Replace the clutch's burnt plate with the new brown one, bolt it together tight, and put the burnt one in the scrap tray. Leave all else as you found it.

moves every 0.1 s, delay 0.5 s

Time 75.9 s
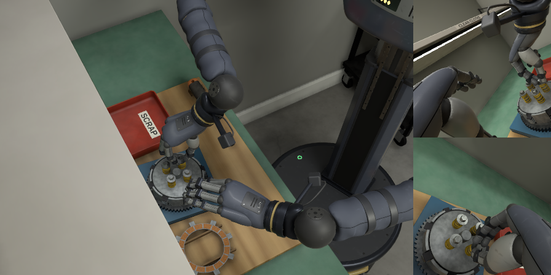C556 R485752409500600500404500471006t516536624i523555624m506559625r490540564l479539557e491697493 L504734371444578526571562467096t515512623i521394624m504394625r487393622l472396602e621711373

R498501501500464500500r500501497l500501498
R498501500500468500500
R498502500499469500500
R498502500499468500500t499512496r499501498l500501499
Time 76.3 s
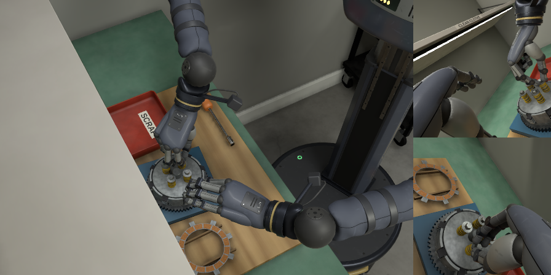C556 R486752410500600500454500411006t516536624i523555624m506559625r490540561l479540555e486685508 L504734371444578526571562467096t515512623i521394624m504394625r487393622l472396602e621711373

R498501500500466500500
R498501499500465500500e504518486
R498501499499463500500e507526482
R498501499499454500500
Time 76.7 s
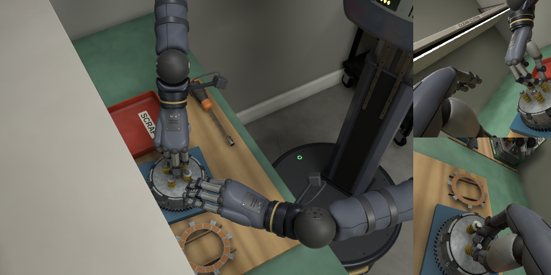C556 R485752410500600501503501400005t517537624i523556624m505559625r491541558l479540553e483677508 L504734371444579526571562467096t515512623i521394624m504394625r487393622l472396602e621711373

R499502499499447500500t498511496i499493498m500493497r500501499l500501499
R499501499499454500500
R499501499500467500500
R499501499500482500500
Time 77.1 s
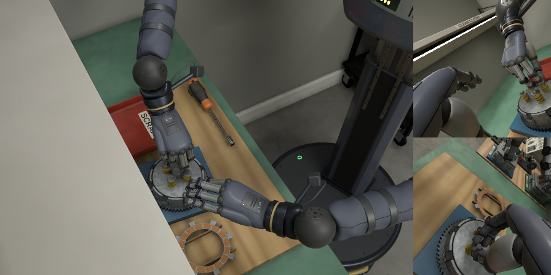C556 R485752410500600501550501413005t517537624i523556625m506559625r490542556l478541552e484680504 L504734371444579526571562467096t515512623i521394624m504394625r487393622l472396602e621711373

hold
hold
hold
R500501499t498508498i499496499m500495498
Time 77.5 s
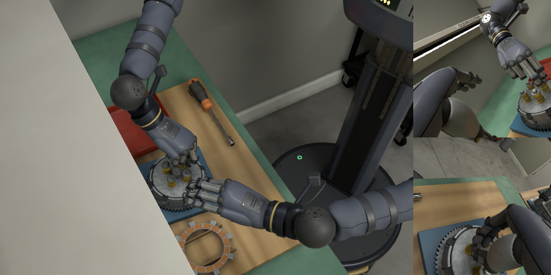C556 R485752410500600500592500462005t517537624i523556625m506559625r490543556l478542551e486686489 L504734371444579526571562467096t515512623i521394624m504394625r487393622l472396602e621711373

R500500499499502500500t499502499i500499499m500499499
R500499500499511500500t500499500i500501500m500501500
R500499499500524500500t500498500i500503500m500503500
R500499499500539501500t500497500i500504500m500504500
R500499500500550501500m500502500e496493547
